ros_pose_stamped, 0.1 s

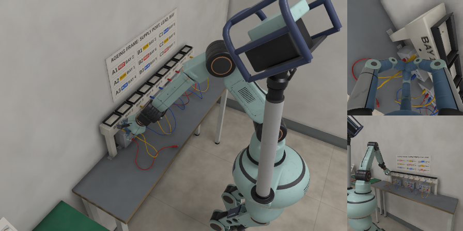R 552 212 176, 60 0 -80, 40 -87 30, 0, tips 0 -7 133, 6 4 130, -7 8 134. Base. Camera -101 924 1178, 36 -63 -69, -87 -49 0
pose: {position: {x: 0.5520, y: 0.2122, z: 0.1758}, orientation: {x: 0.916, y: 0.245, z: 0.306, w: 0.081}}
gripper: {position: 0.0002}
thumb: {thumb_x: 0.0000, thumb_y: -0.0067, thumb_z: 0.1333}
index: {index_x: 0.0058, index_y: 0.0043, index_z: 0.1302}
middle: {middle_x: -0.0069, middle_y: 0.0078, middle_z: 0.1339}
base: {forward: 0.0000, left: 0.0000, turn_left: 0.000}

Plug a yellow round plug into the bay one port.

pose: {position: {x: 0.5560, y: 0.2132, z: 0.1749}, orientation: {x: 0.918, y: 0.232, z: 0.309, w: 0.084}}
gripper: {position: 0.0000}
thumb: {thumb_x: 0.0000, thumb_y: 0.0045, thumb_z: 0.1249}
index: {index_x: -0.0033, index_y: -0.0024, index_z: 0.1228}
middle: {middle_x: 0.0071, middle_y: -0.0040, middle_z: 0.1206}
